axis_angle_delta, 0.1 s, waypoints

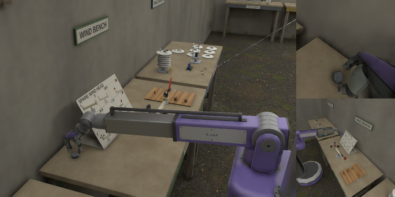R 918 58 44, -3 -7 -100, 100 -10 -2, 45, tips 14 18 122, 24 77 123, 6 77 123, -8 31 78, -18 32 70. Base. Camera 124 1049 938, 33 -83 -44, -92 -38 2

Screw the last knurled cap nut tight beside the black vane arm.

position: 0.1 0.0 -1.2; gripper: 4.4; thumb: 0.0 0.0 0.0; index: 0.0 0.0 0.0; middle: 0.0 -0.1 0.0; ring: 0.0 0.0 -0.1; little: 0.0 0.0 0.1
base: 0.0 0.0 0.0
